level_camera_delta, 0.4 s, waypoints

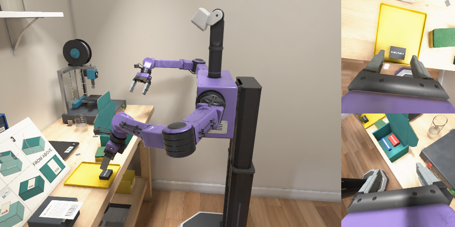R -214 445 1488, -35 74 -57, -85 0 53, 94. L -280 589 906, -42 91 6, 15 0 99, 72. Base. Camera 670, 0 37 93, 100 1 0

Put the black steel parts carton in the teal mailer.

R500500500 L491536500500499499500 B500500500
